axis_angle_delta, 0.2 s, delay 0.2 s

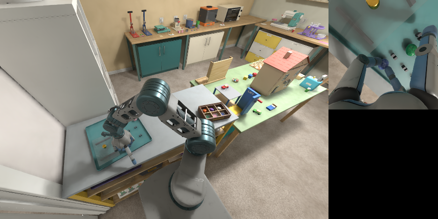R 412 205 831, 0 0 -100, 19 -98 0, 18, tips 0 -18 157, 121 0 141, 0 19 157, -120 0 142. Base. Head -25 49. Camera 11 130 1564, 60 -28 -75, -43 -91 0

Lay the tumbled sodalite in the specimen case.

position: 0.0 0.0 2.2; gripper: 0.3; thumb: 0.0 0.5 -0.1; index: -0.9 0.0 0.7; middle: 0.0 -0.7 -0.3; ring: 1.0 0.0 0.7
